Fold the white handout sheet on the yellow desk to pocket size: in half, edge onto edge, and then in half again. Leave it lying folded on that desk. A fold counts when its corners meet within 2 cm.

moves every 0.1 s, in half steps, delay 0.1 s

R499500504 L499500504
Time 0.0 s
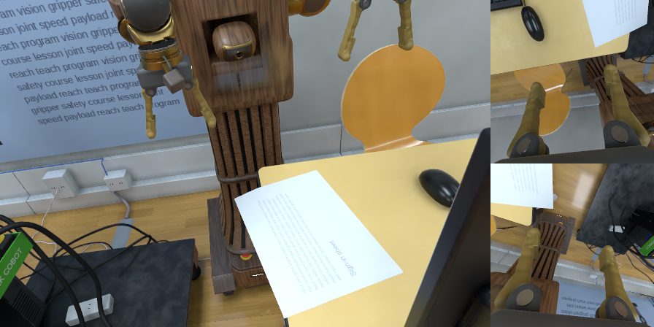C537 R460570376500600500401500486100e433467435 L552550391500600500401500486100e576470463

R502502499501508496500 L496506501503492501500
R504508494503520489495 L491516499509482501494
R507514489505534482500 L486530496514470504500
R510522484509546474496 L480540492518462505496
R513524481513556469500 L478548490521454508500
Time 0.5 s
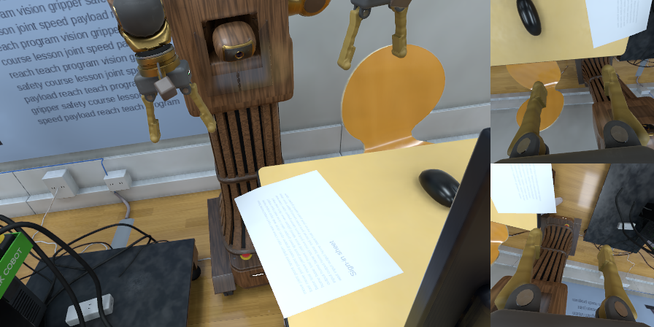C537 R461572375508600502400508500092e431469433 L551554390498600506404500473091e574471460

R514528479518564465495 L475554489525448511495
R517530476525570460500 L471560488526442515500
R519532475532574456495 L468564485525438519495
R519532473539578452500 L467566483524434522500e505580418
R518534471545580450495 L465568482523432524495e516586426
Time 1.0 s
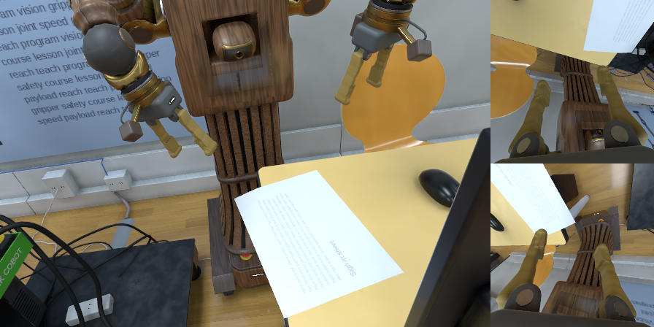C537 R465579369539592507421530553081e420476422 L544567387481596521424500435080e570478447

R520532470553580449500 L465570482521430527500
R520532470559580448496 L464570480518430530495
R517532469565580448500 L465570477515430533500
R517530469567576447496 L465568477510432532495
R516528472568570449500 L468564479506434532500
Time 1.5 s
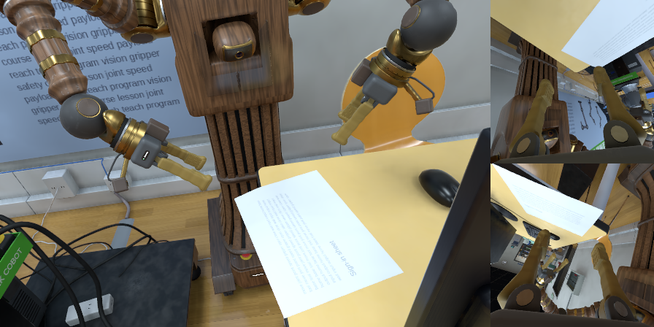C537 R469587361576565506481514597069e402495410 L536584381449585517469500405067e577492438

R516526472566566451496 L470560478502438531497
R512524473561558455500 L472554479499442530500
R511522475556552459500 L477550480496448527500
R510520480549544463500 L481542485495454523500
R508516485543536469500 L484536488493462519500
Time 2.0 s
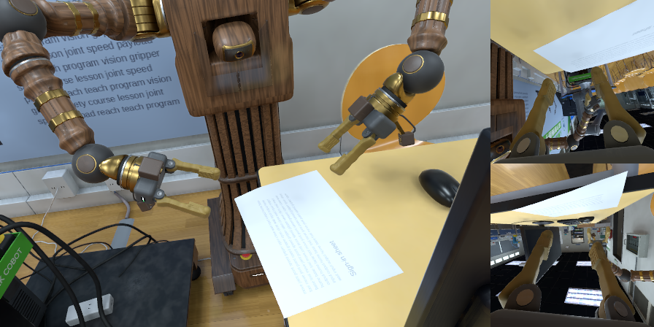C537 R472593354593534489524464590064e391516405 L530597376430570490515501401062e588505438

R505510490529524478500 L489524493496472514500
L495512497498486507497
hold
L499496503498500501500
R499500504500500500500
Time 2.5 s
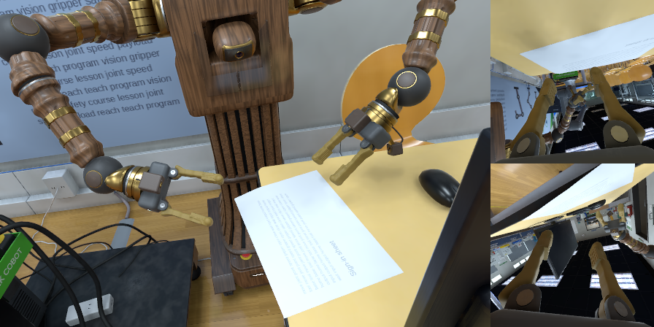C537 R473595352595525481530447579064e388524405 L528601374427564478530500404059e594514439

hold
hold
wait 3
R499498504 L500498506
R498496507
hold
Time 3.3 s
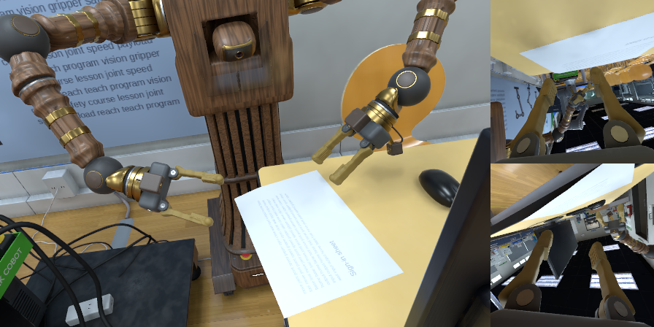C537 R473595352595525481530447579064e388524405 L528601374427564477529500404059e594514440

hold
hold
R501506496510508493496 L500512500
R505514488524518484492 L501526497
R508528479543530469500 L501542496
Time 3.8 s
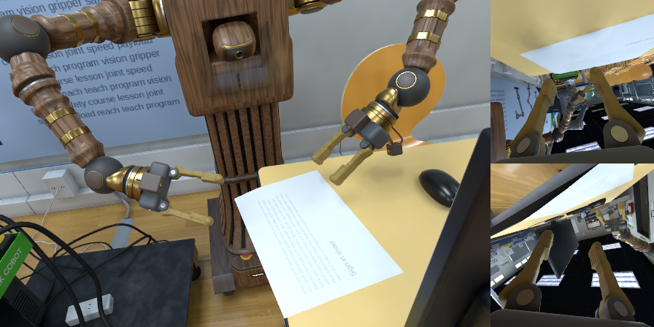C537 R473596352595523480530443577058e388524405 L528602374427564477529500404059e594514440

R510536474556538459495 L501546497
R511546469566542451500 L501544502
R514550464571544448495 L501536504
R516552463570538448500 L501524502
R516550465564532452500 L503516503
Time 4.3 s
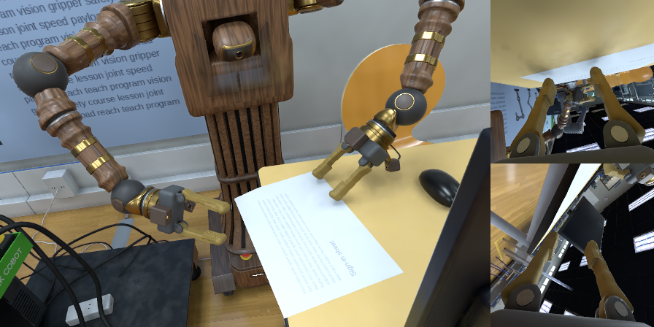C537 R476605344591506459521408532046e389541403 L528612373427564478529500404059e593522437

R517542469549522463500 L509508503500508500500
R517532474536516474500 L520502504500518500500
R519520479518508486500 L533502504500530500500
R520512485 L542502506500536500500
R524506488 L544502507499540498500
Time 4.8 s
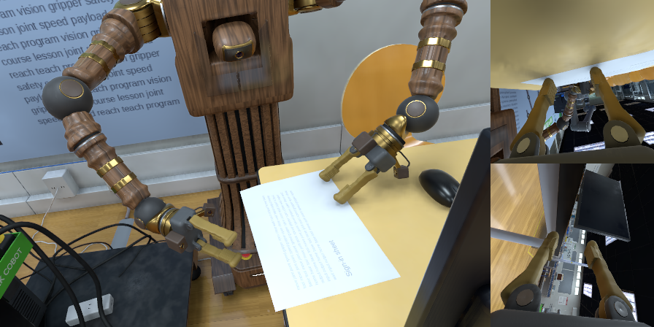C537 R481614337585500448500400500046e398555403 L533613373424564489514500401059e592525434

R524506490 L547500508499540498500
R519504494 L543500509501536497500
R514502498 L535500510502530499500
L521500508500520500500
hold
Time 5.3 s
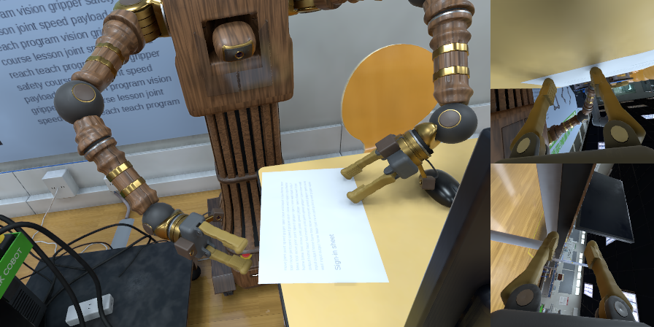C537 R485615334585500448500400500046e403557402 L541613373423564508490500400059e588528431

hold
R499498504
hold
R501498504
R510498497
R522496489
R534496483500498500500
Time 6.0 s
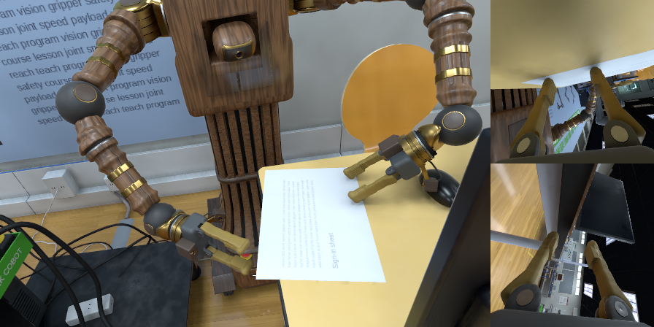C537 R485615334585500447500400500046e404558402 L542613374424564510488500401059e587529430

R542496480
R540498481
R532498483
R520498491
R508498499500500500460
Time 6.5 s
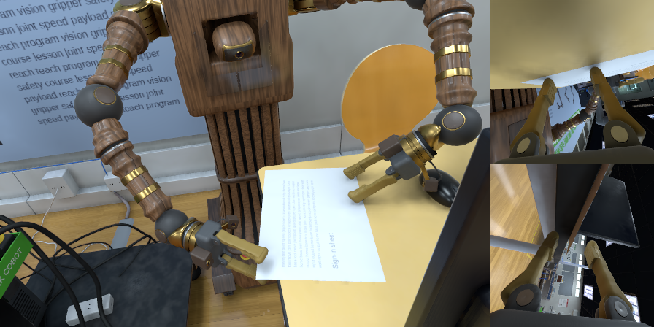C537 R494615328586499449500400501046e413560401 L542613374424564509488500401059e587529430

R500500506500500500460
R498500507503500501460
R498498507501500502469
hold
R496488508492500501500
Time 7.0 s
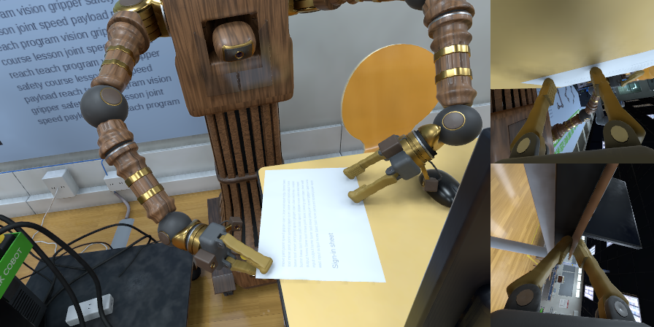C537 R495616327586500449500400500001e415561401 L542613374424564510488500401059e587529430

R496478508484500501500
R497464509472500503500
R499454511461502504500
R499444517451502505500
R499436523445500505500
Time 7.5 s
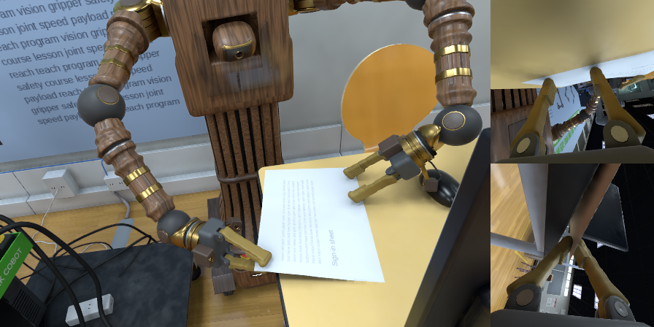C537 R495611328586493449502401515001e414560401 L542613374424564510487500401059e587529430

R500430532437500506500
R503428541433500507500
R503432549429500508500
R505434555428500506500e514496498
R505440561428500506500e517498494
